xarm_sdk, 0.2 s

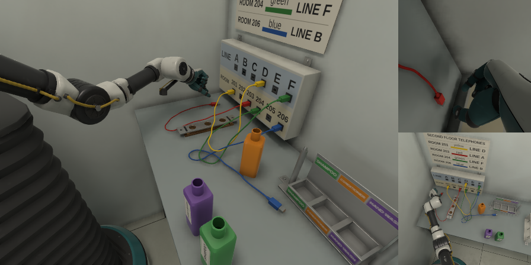R 714 -223 69, 47 -54 -70, 75 66 -1, 17, tips 15 25 124, 15 69 125, 7 43 74, -10 40 66, -21 39 60. Base. Camera 39 -631 442, 66 45 -60, 54 -84 -2
arm.set_servo_cartesian([714.3, -223.0, 69.2, -179.4, 45.6, 131.9])
arm.set_gripper_position(147)
arm.move_thumb(15.1, 24.6, 124.1)
arm.move_index(15.0, 69.1, 125.0)
arm.move_middle(6.7, 43.4, 74.2)
arm.move_ring(-10.0, 39.8, 65.7)
arm.move_little(-21.4, 39.2, 59.7)
base.move(0.0, 0.0, 0.0)

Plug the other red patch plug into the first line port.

arm.set_servo_cartesian([714.3, -224.3, 65.3, -179.7, 45.8, 131.7])
arm.move_thumb(15.2, 24.4, 124.0)
arm.move_index(15.2, 68.9, 125.1)
arm.move_middle(6.6, 43.5, 74.1)
arm.move_ring(-10.0, 40.0, 65.1)
arm.move_little(-20.9, 39.3, 59.0)
